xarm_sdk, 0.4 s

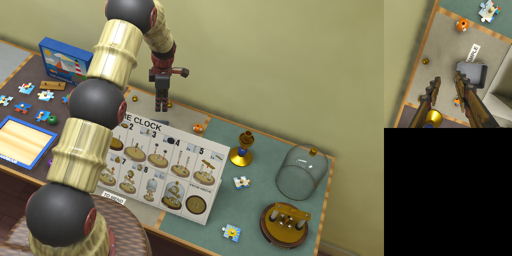R 716 -69 107, 0 0 -100, -98 -21 0, 35. Base. Camera -265 -241 1245, 61 3 -79, 15 -98 9
arm.set_servo_cartesian([716.1, -68.9, 106.7, 180.0, -0.2, -77.7])
arm.set_gripper_position(228)
base.move(0.0, 0.0, 0.0)

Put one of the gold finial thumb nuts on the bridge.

arm.set_servo_cartesian([771.0, 14.9, 89.9, 180.2, 0.1, -74.1])
